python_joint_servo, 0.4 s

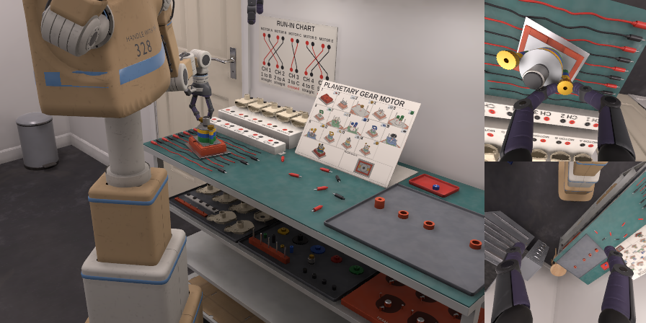R joints 154 -8 -141 68 -74 79 55, 385 -140 638, 0 0 -100, 0 100 0, 126, tips 0 -74 146, 0 74 147. L joints 4 14 91 83 -34 -98 -84, 77 642 119, 0 1 -100, -89 45 0, 20, tips 0 19 145, 0 -18 146. Torso joints 711. Base. Camera 529 -1328 809, -14 91 -40, 99 14 -1
right.servo_j([2.682, -0.135, -2.464, 1.182, -1.291, 1.377, 0.953])
right.gripper.move(0.126)
right.move_thumb(0.000, -0.074, 0.146)
right.move_index(0.000, 0.074, 0.147)
left.servo_j([0.076, 0.246, 1.591, 1.450, -0.594, -1.709, -1.467])
left.gripper.move(0.020)
left.move_thumb(0.000, 0.019, 0.145)
left.move_index(0.000, -0.018, 0.146)
torso.move(0.711)
base.move(0.000, 0.000, 0.000)

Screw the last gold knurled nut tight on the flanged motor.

left.servo_j([0.073, 0.243, 1.578, 1.454, -0.555, -1.711, -1.408])
left.move_thumb(0.000, 0.020, 0.145)
left.move_index(0.000, -0.019, 0.146)
